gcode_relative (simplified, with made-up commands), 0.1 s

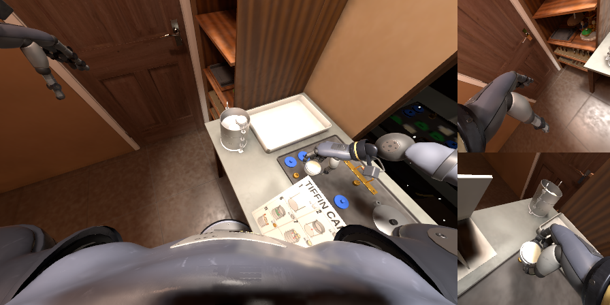R 363 -323 959, -12 10 -99, 66 76 0, 33, tips 15 13 124, 15 78 125, 6 44 63, -10 41 57, -22 41 51. L 480 401 1242, 0 0 -100, -100 0 0, 96, tips 15 12 123, 21 -106 124, 4 -106 125, -13 -107 122, -28 -104 102. Base. Camera 117 0 1485, 51 0 -86, 0 -100 0

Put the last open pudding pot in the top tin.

T1 G91 G1 X14.6 Y13.3 Z10.9 A-0.2 B0.0 C-3.1 S17.8
T1 M100 (middle) 0.0 0.7 -0.9
T1 M100 (ring) 0.1 2.4 -1.0
